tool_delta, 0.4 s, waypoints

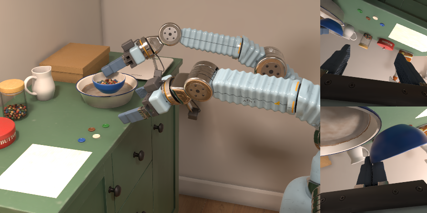R -171 594 1492, -87 47 -14, 6 -17 -98, 6. L -75 573 1202, -74 48 46, -38 26 -89, 94. Camera 717, -1 43 90, 100 1 0

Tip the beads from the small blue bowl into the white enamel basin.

R476414481515495498494 L501501499500500500500
